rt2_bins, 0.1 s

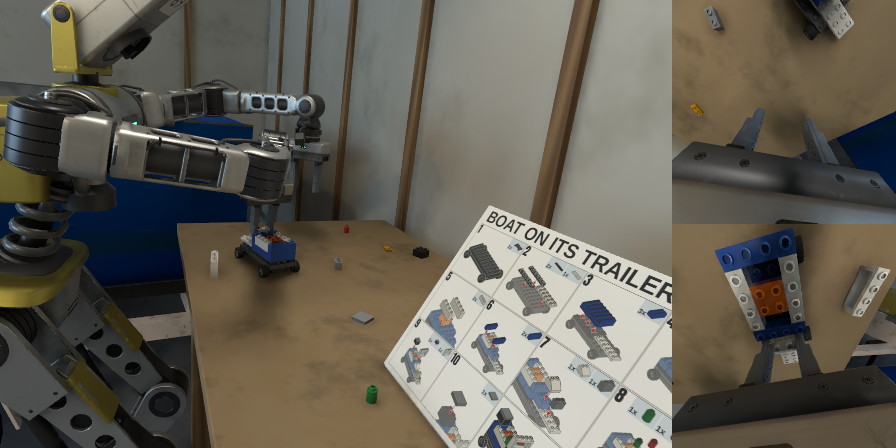R 364 166 84, -7 17 -98, -91 -41 -1, 30. L 481 310 162, 0 0 -100, -81 58 0, 54. Base. Camera 301 -930 419, 21 94 -27, 98 -19 9

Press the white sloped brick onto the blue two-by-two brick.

0 128 128 127 128 128 128 255 128 128 128 128 128 128 130 128 128 128
